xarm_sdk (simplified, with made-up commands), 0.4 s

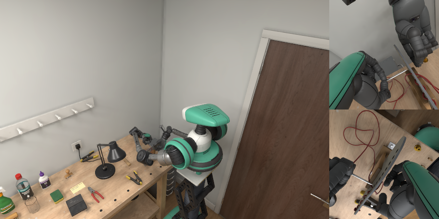R 419 26 160, 18 91 -38, 0 -38 -92, 7, tips 17 31 106, 18 63 108, 7 44 74, -10 40 66, -21 39 59. L 502 15 158, -17 -8 -98, 2 100 -9, 0, tips 17 -38 106, 19 -51 108, 7 -45 63, -10 -43 56, -22 -41 51. Base. Camera -566 968 1406, 58 -62 -52, -72 -70 3
right.set_servo_cartesian([419.0, 26.4, 159.9, -112.1, -3.9, -9.7])
right.set_gripper_position(63)
right.move_thumb(17.3, 31.3, 106.5)
right.move_index(18.1, 62.8, 107.8)
right.move_middle(6.7, 44.0, 73.8)
right.move_ring(-9.7, 40.2, 65.8)
right.move_little(-21.0, 39.2, 59.5)
left.set_servo_cartesian([501.8, 14.8, 157.9, -175.0, -9.4, 177.8])
left.set_gripper_position(0)
left.move_thumb(17.5, -38.4, 106.1)
left.move_index(19.3, -50.8, 107.9)
left.move_middle(6.8, -44.6, 63.0)
left.move_ring(-9.8, -43.1, 55.6)
left.move_little(-21.8, -41.4, 50.7)
base.move(0.0, 0.0, 0.0)

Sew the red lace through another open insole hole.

right.set_servo_cartesian([419.2, 26.2, 159.8, -112.1, -3.8, -9.7])
right.set_gripper_position(66)
right.move_thumb(17.3, 31.0, 106.4)
right.move_index(18.0, 62.2, 107.8)
right.move_middle(6.7, 44.1, 73.1)
right.move_ring(-9.7, 40.3, 65.4)
right.move_little(-20.7, 39.2, 59.5)
left.set_servo_cartesian([479.9, 15.0, 158.0, -175.0, -9.6, 177.8])
left.set_gripper_position(3)
left.move_thumb(20.4, -52.4, 99.1)
left.move_index(23.3, -34.9, 93.0)
left.move_ring(-9.9, -43.3, 55.2)
left.move_little(-21.1, -40.6, 51.4)
base.move(-0.1, 0.1, 0.0)
